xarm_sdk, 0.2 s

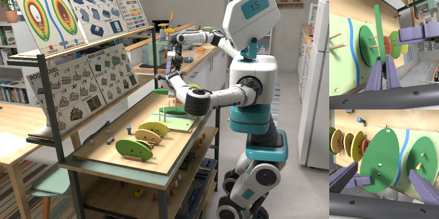R 480 -33 1087, 3 50 -87, -6 -86 -50, 128. L 432 35 1065, 21 -82 -53, -3 -55 83, 9. Base. Camera 8 1482 1574, 30 -88 -38, -95 -31 -4
right.set_servo_cartesian([479.7, -33.0, 1087.4, -150.0, 0.2, -3.7])
right.set_gripper_position(850)
left.set_servo_cartesian([432.2, 34.9, 1065.1, 122.6, -8.0, 9.0])
left.set_gripper_position(61)
base.move(0.0, 0.0, 0.0)

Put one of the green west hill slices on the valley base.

right.set_servo_cartesian([479.6, -32.8, 1087.5, -150.0, 0.2, -3.6])
left.set_servo_cartesian([431.1, 21.3, 1065.2, 119.8, -7.5, 9.4])
left.set_gripper_position(0)
base.move(0.1, 0.0, 0.0)
